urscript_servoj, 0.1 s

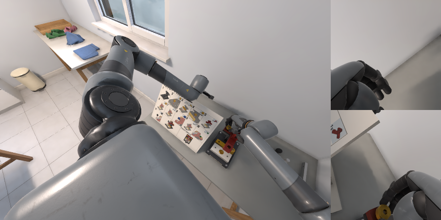R joints 48 32 -69 90 40 -46 27, 585 35 926, 0 0 -100, 70 71 0, 18, tips 15 30 123, 25 67 124, 6 64 123, -13 40 63. L joints 58 75 -89 111 31 -64 91, 576 320 976, -7 18 -98, -94 -34 1, 35, tips 16 -21 124, 26 -72 125, 6 -73 125, -13 -40 67. Torso joints 790. Base. Head 50 55. Camera 96 55 1534, 37 44 -82, 77 -64 0
servoj([0.8302, 0.5543, -1.2007, 1.5666, 0.7001, -0.8054, 0.4736]) # right
rq_move(207) # right
set_thumb([0.015, 0.030, 0.123]) # right
set_index([0.025, 0.067, 0.124]) # right
set_middle([0.006, 0.064, 0.123]) # right
set_ring([-0.013, 0.040, 0.063]) # right
servoj([1.0174, 1.3076, -1.5583, 1.9363, 0.5495, -1.1107, 1.5856]) # left
rq_move(163) # left
set_thumb([0.016, -0.021, 0.124]) # left
set_index([0.026, -0.072, 0.125]) # left
set_middle([0.006, -0.073, 0.125]) # left
set_ring([-0.013, -0.040, 0.067]) # left
set_torso([0.790])
set_base([0.000, 0.000, 0.0000])
set_head([0.8773, 0.9593])

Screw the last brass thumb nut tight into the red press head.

servoj([0.8261, 0.5485, -1.1965, 1.5680, 0.6799, -0.8166, 0.4984]) # right
rq_move(247) # right
set_thumb([0.020, 0.056, 0.114]) # right
set_index([0.024, 0.054, 0.121]) # right
set_middle([0.006, 0.054, 0.119]) # right
set_ring([-0.013, 0.040, 0.061]) # right
servoj([1.0170, 1.3082, -1.5583, 1.9360, 0.5493, -1.1095, 1.5855]) # left
rq_move(164) # left
set_thumb([0.017, -0.022, 0.124]) # left
set_base([0.000, 0.000, 0.0005])
